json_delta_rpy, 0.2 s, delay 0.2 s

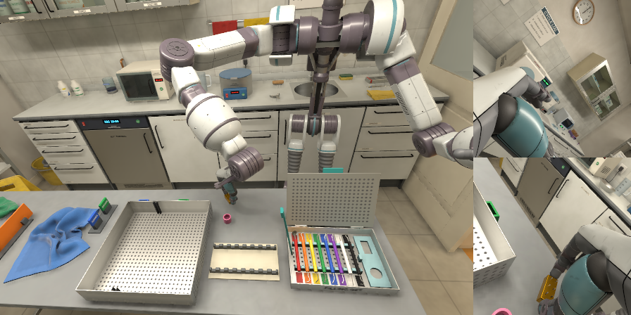R 553 -341 60, 0 0 -100, -75 -67 0, 22, tips 22 29 153, 22 88 155, 9 54 80. L 760 228 411, 23 -97 1, -97 -23 -12, 119, tips 21 14 152, 30 -130 154, 6 -130 154. Base. Camera 1140 -125 703, -77 -22 -60, -22 97 -8

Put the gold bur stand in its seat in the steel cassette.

{"right": {"position": {"x": 17.0, "y": 37.3, "z": 21.2}, "rotation": {"roll": 0.0, "pitch": -0.3, "yaw": -2.8}, "grip": 0.06}}
